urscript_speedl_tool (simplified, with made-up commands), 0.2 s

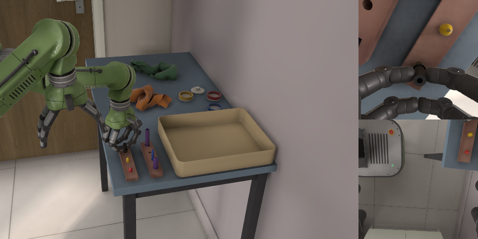R -236 555 819, 2 99 14, 91 -7 40, 126, tips 18 -74 147, 18 74 147, -18 74 147, -18 -74 147. L -149 764 1049, 0 100 0, -69 0 -72, 8, tips 18 13 130, 18 -11 130, -18 -6 129, -18 6 129. Base. Camera 789, 3 53 85, 100 -5 0

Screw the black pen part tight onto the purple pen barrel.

right: speedl(in_tool([0.000, 0.000, 0.000, 0.00, 0.00, 0.00]), a=5)
right: rq_move(0)
right: set_thumb([0.000, 0.000, 0.000])
right: set_index([0.000, 0.000, 0.000])
right: set_middle([0.000, 0.000, 0.000])
right: set_ring([0.000, 0.000, 0.000])
left: speedl(in_tool([0.000, 0.001, -0.007, 0.00, 0.00, 0.00]), a=5)
left: rq_move(255)
left: set_thumb([0.000, -0.005, -0.002])
left: set_index([0.000, 0.010, -0.002])
left: set_middle([0.000, 0.006, -0.005])
left: set_ring([0.000, -0.006, -0.005])
set_base([0.000, 0.000, 0.00])
